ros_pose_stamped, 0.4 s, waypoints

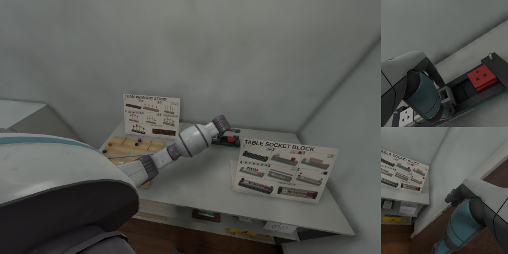R 151 -498 588, 0 0 -100, 100 0 0, 119, tips 21 -14 152, 30 130 154, 6 130 154. L 727 223 52, -1 0 -100, -89 -46 1, 24, tips 21 -27 153, 22 -86 155, 9 -56 79. Base. Head 34 44. Camera 124 46 731, 59 40 -70, 56 -83 0
right_pose: {position: {x: 0.1509, y: -0.4984, z: 0.5884}, orientation: {x: 0.707, y: 0.707, z: -0.001, w: 0.000}}
right_gripper: {position: 0.1190}
right_thumb: {thumb_x: 0.0213, thumb_y: -0.0137, thumb_z: 0.1519}
right_index: {index_x: 0.0299, index_y: 0.1297, index_z: 0.1536}
right_middle: {middle_x: 0.0058, middle_y: 0.1303, middle_z: 0.1545}
left_pose: {position: {x: 0.7265, y: 0.2231, z: 0.0516}, orientation: {x: 0.855, y: -0.519, z: -0.002, w: 0.002}}
left_gripper: {position: 0.0241}
left_thumb: {thumb_x: 0.0212, thumb_y: -0.0266, thumb_z: 0.1533}
left_index: {index_x: 0.0224, index_y: -0.0864, index_z: 0.1546}
left_middle: {middle_x: 0.0088, middle_y: -0.0559, middle_z: 0.0786}
base: {forward: 0.0000, left: 0.0000, turn_left: 0.000}
head: {pan: 0.598, tilt: 0.772}

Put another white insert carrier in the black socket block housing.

right_pose: {position: {x: 0.1513, y: -0.4984, z: 0.5882}, orientation: {x: 0.707, y: 0.707, z: 0.000, w: 0.000}}
right_thumb: {thumb_x: 0.0212, thumb_y: -0.0135, thumb_z: 0.1519}
right_index: {index_x: 0.0300, index_y: 0.1295, index_z: 0.1536}
right_middle: {middle_x: 0.0057, middle_y: 0.1302, middle_z: 0.1545}
left_pose: {position: {x: 0.7264, y: 0.2229, z: 0.0518}, orientation: {x: 0.854, y: -0.520, z: -0.002, w: 0.002}}
left_gripper: {position: 0.0279}
left_thumb: {thumb_x: 0.0208, thumb_y: -0.0239, thumb_z: 0.1535}
left_index: {index_x: 0.0222, index_y: -0.0888, index_z: 0.1549}
base: {forward: 0.0002, left: -0.0003, turn_left: 0.000}
